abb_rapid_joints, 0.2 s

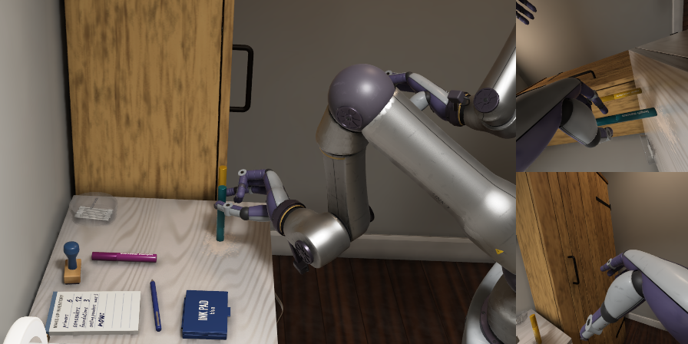R joints -52 26 141 61 -76 14, 435 -46 236, 75 38 -54, 64 -63 45, 106, tips 16 -12 136, 28 115 137, 6 116 138, -18 116 134. L joints 6 42 138 -26 -82 -88, 591 227 99, 94 24 -23, -30 91 -27, 9, tips 16 -29 137, 24 -73 139, 5 -36 97, -11 -30 87. Camera -150 1278 843, 48 -74 -47, -82 -57 6
T_ROB_R: MoveAbsJ [-51.9,25.5,140.8,61.5,-76.0,14.0], vmax, fine, tool0;
T_ROB_R: g_MoveTo 105.6;
T_ROB_R: Set_thumb [16.4,-12.1,135.7];
T_ROB_R: Set_index [28.4,114.7,137.3];
T_ROB_R: Set_middle [5.5,115.8,137.9];
T_ROB_R: Set_ring [-17.6,115.8,133.9];
T_ROB_L: MoveAbsJ [6.0,42.0,137.9,-25.6,-81.8,-87.8], vmax, fine, tool0;
T_ROB_L: g_MoveTo 8.6;
T_ROB_L: Set_thumb [16.0,-29.4,136.7];
T_ROB_L: Set_index [24.4,-73.2,138.6];
T_ROB_L: Set_middle [5.5,-35.8,97.1];
T_ROB_L: Set_ring [-10.9,-30.3,86.7];

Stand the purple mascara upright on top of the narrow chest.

T_ROB_L: MoveAbsJ [2.7,35.9,140.0,-19.6,-76.8,-85.0], vmax, fine, tool0;
T_ROB_L: g_MoveTo 8.3;
T_ROB_L: Set_thumb [16.4,-29.5,136.7];
T_ROB_L: Set_index [24.7,-73.2,138.6];
T_ROB_L: Set_middle [5.5,-36.4,98.1];
T_ROB_L: Set_ring [-10.9,-30.9,87.6];
